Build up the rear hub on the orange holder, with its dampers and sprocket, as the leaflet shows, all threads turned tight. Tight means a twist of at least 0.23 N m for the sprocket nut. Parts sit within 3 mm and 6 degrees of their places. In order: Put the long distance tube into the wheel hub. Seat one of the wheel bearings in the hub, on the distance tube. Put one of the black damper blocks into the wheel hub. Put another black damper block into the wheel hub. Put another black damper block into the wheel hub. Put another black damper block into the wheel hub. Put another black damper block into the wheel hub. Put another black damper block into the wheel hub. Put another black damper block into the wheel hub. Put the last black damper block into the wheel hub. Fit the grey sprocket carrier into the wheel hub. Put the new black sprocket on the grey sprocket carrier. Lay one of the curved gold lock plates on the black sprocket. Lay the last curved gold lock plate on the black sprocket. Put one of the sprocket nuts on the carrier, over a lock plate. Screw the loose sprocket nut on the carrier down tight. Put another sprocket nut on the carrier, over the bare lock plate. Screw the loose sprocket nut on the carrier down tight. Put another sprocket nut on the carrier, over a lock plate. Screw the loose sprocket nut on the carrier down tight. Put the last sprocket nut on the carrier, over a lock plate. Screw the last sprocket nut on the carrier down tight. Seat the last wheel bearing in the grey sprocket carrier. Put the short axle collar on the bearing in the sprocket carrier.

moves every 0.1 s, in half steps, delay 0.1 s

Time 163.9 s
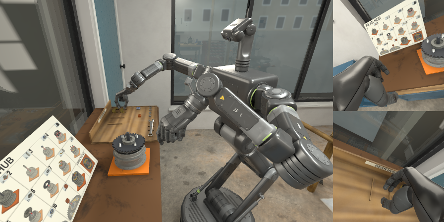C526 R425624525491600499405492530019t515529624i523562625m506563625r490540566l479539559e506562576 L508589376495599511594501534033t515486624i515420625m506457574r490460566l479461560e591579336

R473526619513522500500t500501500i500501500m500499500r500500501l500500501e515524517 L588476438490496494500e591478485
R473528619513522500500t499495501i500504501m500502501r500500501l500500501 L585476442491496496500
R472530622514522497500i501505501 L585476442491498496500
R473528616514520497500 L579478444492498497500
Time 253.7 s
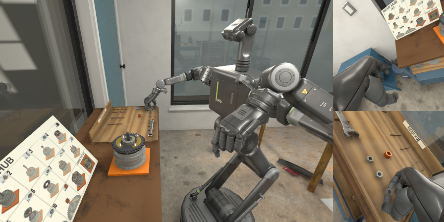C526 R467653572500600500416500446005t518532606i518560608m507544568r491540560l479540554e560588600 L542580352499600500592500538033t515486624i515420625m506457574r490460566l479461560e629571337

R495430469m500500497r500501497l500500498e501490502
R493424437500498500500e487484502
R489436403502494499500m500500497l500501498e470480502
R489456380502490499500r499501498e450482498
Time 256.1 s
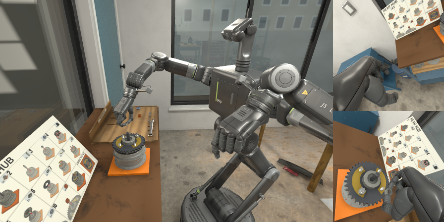C526 R448614437501600500444501417005t518532606i518560608m507545562r490542556l478542551e485554531 L542581351500600501592500538033t515486624i515420625m506457574r490460566l479461560e629571337

R480550488499500503500e492522475
R495534503
hold
hold
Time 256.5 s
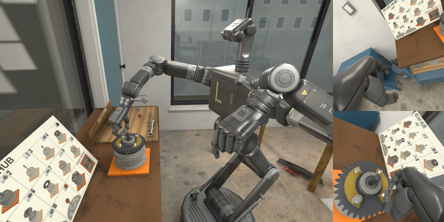C526 R446621435500600500444500417005t518532606i518560608m507545562r490542556l478542551e484558528 L542581352500600501592500538033t515486624i515420625m506457574r490460566l479461560e629571337

R502500504
hold
hold
R501500506i501492496r500501500
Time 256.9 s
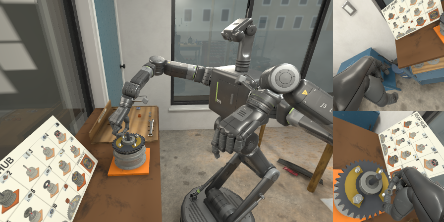C526 R446622435500600500444500417005t518532606i518560608m507545562r490542556l478542551e484558528 L542581352500600501592500538033t515486624i515420625m506457574r490460566l479461560e629571337

R504502507
R504506507
R502508504
R499508503
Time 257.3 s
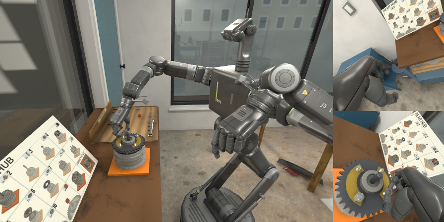C526 R446623436500600500444500417005t518532606i518560608m507545562r490543556l478542551e484558529 L542581352500600501592500538033t515486624i515420625m506457574r490460566l479461560e629571337

R501508502
R502506504
R502504504
R502504504
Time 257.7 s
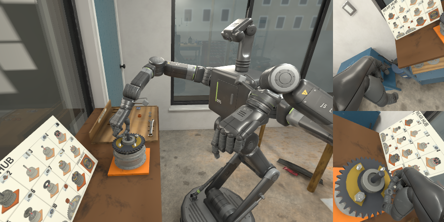C526 R446624435500600500444500417005t518532606i518560608m507545562r490543556l478542551e484559529 L542581352500600501592500538033t515486624i515420625m506457574r490460566l479461560e629571337

R502498504
hold
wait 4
R502496504500502500500
R502496504500520500500
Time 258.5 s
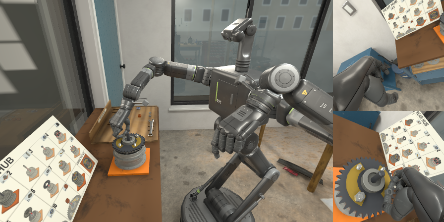C526 R446624435500600500444500417005t518532606i518560608m507545562r490543556l478542551e484559529 L542581352500600501592500538033t515486624i515420625m506457574r490460566l479461560e629571337

R501496506500540500500
R501498506500554500500
R501498506500556500500
R503498505500556500500e502480468
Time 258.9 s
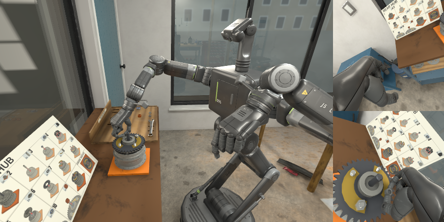C526 R446624436500600500420500439005t518532606i518560608m507545562r490543556l478542551e484556525 L542581351500600501592500538033t515486624i515420625m506457574r490460566l479461560e629571337

R503498505500552500500
R503496505500534500500t499504498
R501496506500514500500
hold
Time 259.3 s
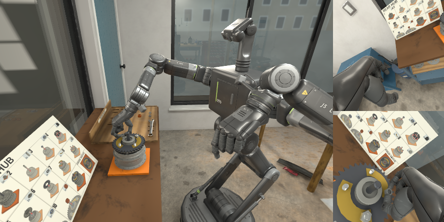C526 R446624436500600500408500461005t518532606i518560608m507545562r490543556l478542551e485554521 L542581351500600501592500538033t515486624i515420625m506457574r490460566l479461560e629571337

hold
R502498504500500500500t499502499i501496498
Rt500500499i500499500
Rt500499500i500501500
Rt500498500i500502500
Rt500497500i500502499
Rt500497500i500503500
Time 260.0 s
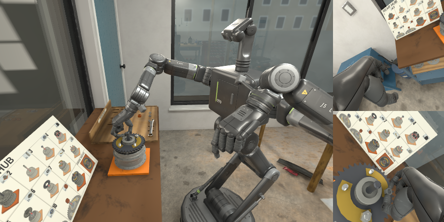C526 R446624436500600500408500461008t518531606i518562608m507545562r490543556l478542551e485554521 L542581352500600501592500538033t515486624i515420625m506457574r490460566l479461560e629571337

hold
Ri500502500m500499504r500498502l500499501
Rm500498507r500499504l501498505
Rm500499509r500497505l500499504
